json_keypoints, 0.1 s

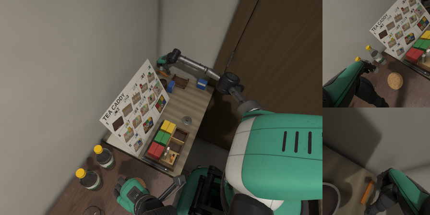R 675 -560 44, -8 -23 -97, 95 -30 -1, 65, tips 15 -8 124, 15 99 126, 6 43 74, -10 40 66, -22 39 59. L 430 205 220, 0 0 -100, -96 27 0, 96, tips 15 12 123, 21 -106 124, 4 -106 125, -13 -107 122, -28 -104 102. Base. Camera 346 254 848, 21 -53 -82, -90 -42 4
{"right": {"points": [684.6, -532.3, 159.8, 634.4, -547.7, 43.9, 715.2, -572.9, 43.2], "thumb": [14.8, -8.4, 124.0], "index": [15.2, 99.1, 125.8], "middle": [6.3, 43.3, 74.1], "ring": [-9.8, 40.3, 65.9], "little": [-21.7, 39.4, 59.1]}, "left": {"points": [430.0, 204.4, 340.1, 374.4, 220.6, 220.0, 486.1, 189.2, 220.1], "thumb": [15.1, 12.0, 123.1], "index": [21.1, -105.7, 124.2], "middle": [4.0, -106.2, 125.3], "ring": [-12.5, -106.9, 121.5], "little": [-28.1, -104.4, 102.2]}, "base": [0.0, 0.0, 0.000]}

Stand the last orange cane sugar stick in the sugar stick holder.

{"right": {"points": [688.4, -531.4, 150.0, 639.3, -548.3, 33.9, 719.5, -573.9, 34.3], "index": [15.3, 101.1, 125.6], "middle": [6.3, 43.2, 74.1], "ring": [-9.8, 40.3, 66.0], "little": [-21.3, 39.3, 58.8]}, "left": {"points": [429.5, 204.4, 340.3, 373.8, 220.6, 220.2, 485.5, 189.2, 220.3]}, "base": [0.0, 0.1, 0.000]}
